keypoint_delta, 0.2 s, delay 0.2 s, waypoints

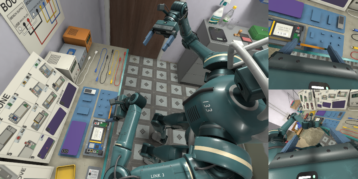R 153 412 502, -50 48 -72, -60 41 69, 110. L -35 694 278, -60 80 7, 11 0 99, 104. Base. Camera 750, 12 85 52, 99 -14 0

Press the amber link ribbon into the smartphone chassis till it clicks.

R500500500 L486500412499501495500501504 B500501500
